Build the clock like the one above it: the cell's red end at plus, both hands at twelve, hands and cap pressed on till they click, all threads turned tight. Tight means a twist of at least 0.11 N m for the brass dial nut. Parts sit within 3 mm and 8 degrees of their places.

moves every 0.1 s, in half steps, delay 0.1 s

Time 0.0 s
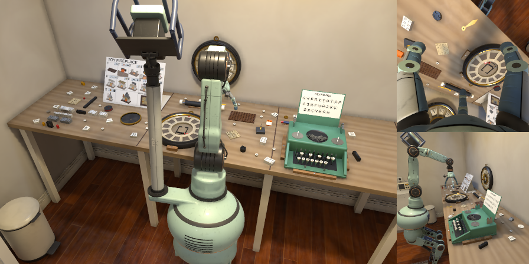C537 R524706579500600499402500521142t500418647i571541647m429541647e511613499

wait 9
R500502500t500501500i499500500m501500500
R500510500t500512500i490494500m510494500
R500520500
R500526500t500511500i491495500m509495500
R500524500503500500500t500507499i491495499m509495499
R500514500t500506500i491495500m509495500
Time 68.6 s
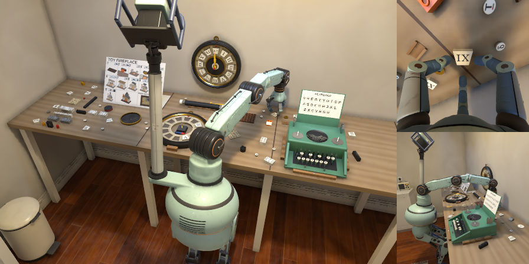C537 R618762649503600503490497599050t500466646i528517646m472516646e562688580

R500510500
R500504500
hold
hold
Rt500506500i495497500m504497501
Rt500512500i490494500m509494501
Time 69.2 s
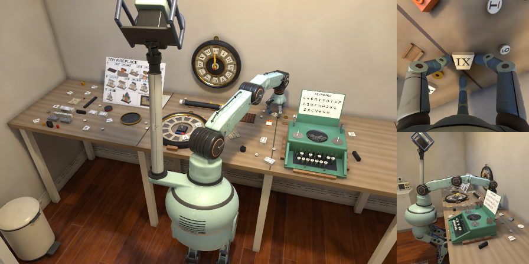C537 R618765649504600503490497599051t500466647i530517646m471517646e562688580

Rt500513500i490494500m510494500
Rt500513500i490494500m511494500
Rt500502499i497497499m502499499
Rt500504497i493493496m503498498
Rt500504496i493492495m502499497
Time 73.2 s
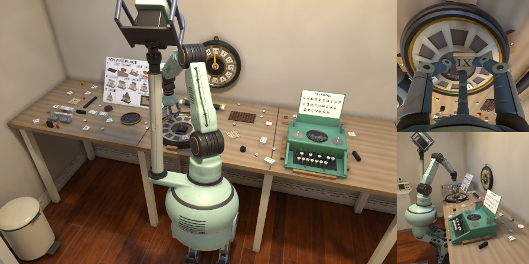C537 R457747616506600499566497575028t500476648i523515647m487508644e490630560

R481544496
R494530500
R500518500
hold
hold
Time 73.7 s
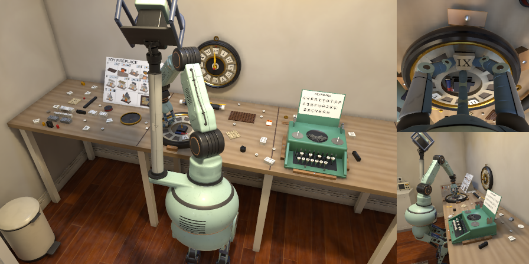C537 R451757615505600499568497574028t500476648i523515647m487508644e485635564

R500500500
hold
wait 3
R501502501502504507500t500508497
R504504501503506514500t500507497i494490497m499500501
R504504501505506515500m498501501
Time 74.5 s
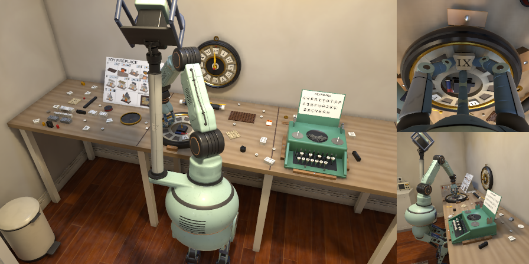C537 R451757615501600500569499572028t500476648i523515647m487508644e487634564

R503504500503506514500i494491497
R501506501503504508500
R503506500t500507498
R503506500
R504502498
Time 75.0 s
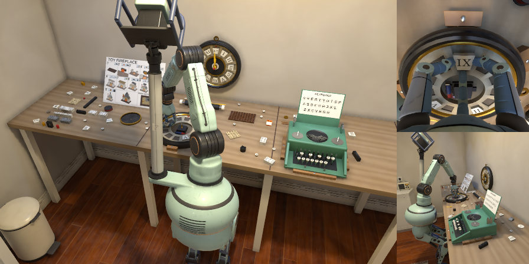C537 R451759616493600502571503570029t500476647i523515648m486508644e489633564

R504500498499500499500i494492497
R504500498t500505498i496494498
R503500500500500497500t500502499i499498499
Rt500499500i501501500m499501500
Rt500497500i502502500m497502500
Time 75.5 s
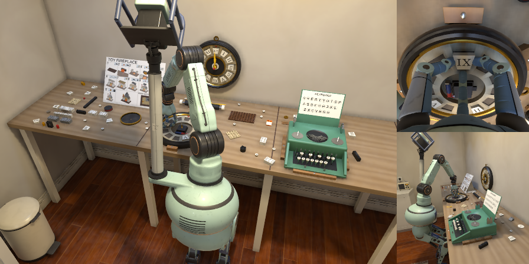C537 R452759615495600502571502570031t500475648i524516648m485509644e489633564

Rt500495500i504502500m495503500
Rt500492499i506502499m491505501
Rt500495499i503500499m491505502
Rt500498499i500499499m493504502
Ri498498500
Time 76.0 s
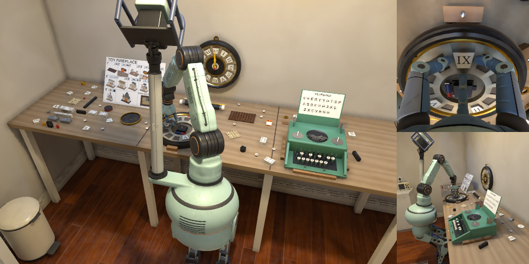C537 R452759615495600502571502570045t500468647i529518647m478513645e489633564

R500492500t500501500m498501501
R499484499t500496500i503501500m494503500
R499474499
R500468500
R500472500
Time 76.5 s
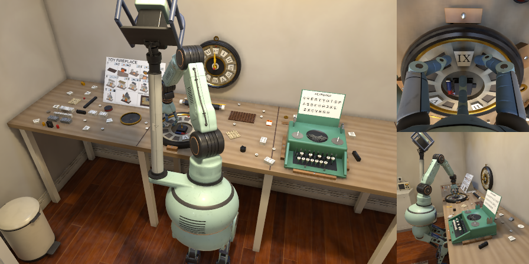C537 R452755615495600502572502570053t500465647i530517647m470517646e490631561

R500482500
hold
hold
hold
R513488501t500512500i489494500m510494500
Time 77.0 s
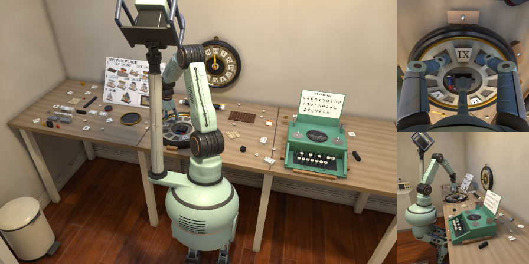C537 R452752615495600502572502570055t500464647i531518647m469518646e490630560

R530474503501498499500
R558468508501498496500t500512500i489494500m510494500
R585470511501498493500t500512500i489493500m511494500
R610480514502496491500t500512500i490494500m510494500
R621492514504496490500t500502499i496498498m503498499
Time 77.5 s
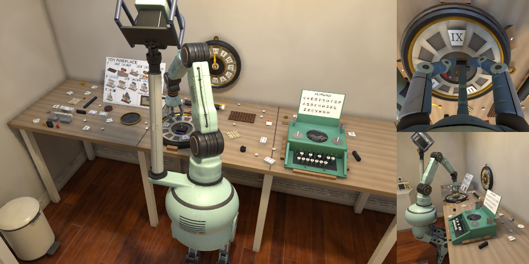C537 R464746617497600503570500571029t500478647i520511647m480512647e496627556

R627500516505496488500t500504498i494497497m505497498
R628504517505496488500t500502499i497499499m502499499
R627504516504496490500t500505499i495497499m505497499
R625506515502496489500
R627506516504496487500
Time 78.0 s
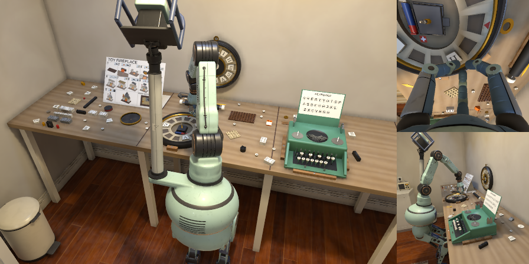C537 R501745622506600507567491574010t500487645i510506645m488507645e508625553

R625508518504496487500t500500501i501501501m500500501
R627508516504494487500t500500501i499499500m501500500
R628506517505494488500t500497501i503501501m498501501
R628506517505496488500t500501499i498498499m503499499
R628508515502496489500t500500501i502501501m499500501
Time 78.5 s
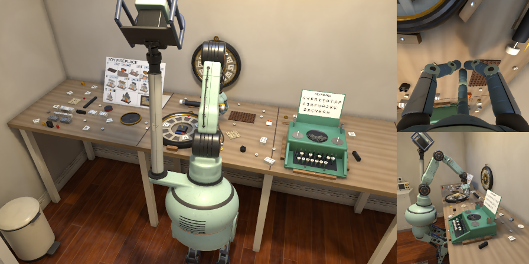C537 R535747626515598511562482576009t500486646i510506645m489506646e517627556

R627506516502496489500
R628506517504496487500
R627506516504496487500i501501501
R627508516504496487500
R625508518504496490500
